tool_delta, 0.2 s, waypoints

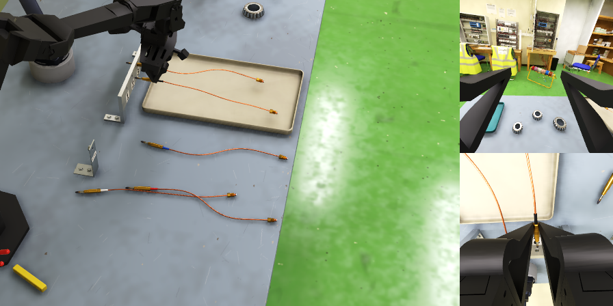R -136 1090 1218, -18 98 3, -19 0 -98, 7. L 16 899 1704, 96 0 -28, -28 -5 -96, 66. Camera 1169, 2 74 68, 100 -2 0

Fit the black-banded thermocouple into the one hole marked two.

R490499504501498501493 L500500500500500500500
